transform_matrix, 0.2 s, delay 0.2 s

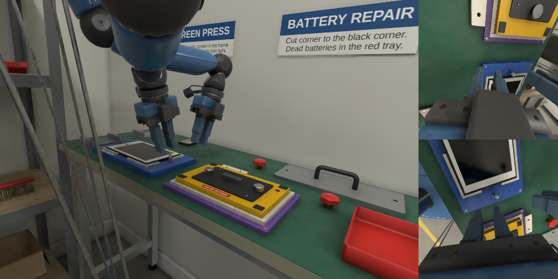R 292 2 78, 26 0 -97, 96 -6 26, 23. L 415 -6 76, -29 3 -96, -95 5 29, 23. Base. Camera -89 -452 244, 76 61 -24, 64 -77 6
right matrix: 0.061 0.964 0.261 0.292 0.998 -0.062 -0.004 0.002 0.012 0.260 -0.965 0.078; gripper: 0.023
left matrix: -0.060 -0.955 -0.291 0.415 -0.998 0.052 0.033 -0.006 -0.017 0.293 -0.956 0.076; gripper: 0.023
base: 0.000 0.000 0.000

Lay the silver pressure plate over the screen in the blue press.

right matrix: 0.061 0.963 0.262 0.291 0.998 -0.062 -0.004 0.003 0.012 0.262 -0.965 0.079
left matrix: -0.060 -0.955 -0.290 0.414 -0.998 0.052 0.033 -0.005 -0.017 0.292 -0.956 0.077
base: 0.016 -0.095 -0.074
